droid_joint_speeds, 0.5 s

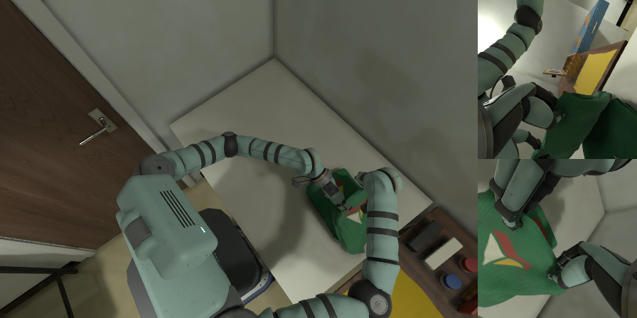R joints 82 40 -62 71 101 -83 -24, 631 -123 961, 34 -40 -85, 9 92 -39, 2, tips 15 35 103, 18 50 105, 3 48 105. L joints 61 21 -44 87 87 -54 -29, 522 -116 963, 34 -39 -85, 9 92 -39, 0, tips 14 -38 101, 18 -51 105, 3 -50 105. Torso joints 246. Base. Camera 207 -173 1859, 12 40 -91, 84 -53 -12

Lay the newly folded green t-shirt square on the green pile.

[0.01, -0.26, -0.08, -0.21, -0.15, 0.06, 0.03, 1.00, 0.000, 0.000, 0.000, 0.000, 0.000, 0.000, 0.000, 0.000, 0.000, -0.22, 0.12, 0.07, 0.03, 0.18, 0.07, -0.34, 1.00, 0.000, 0.000, 0.000, 0.000, 0.000, 0.000, 0.000, 0.000, 0.000, 0.000, 0.000, 0.000, 0.000]
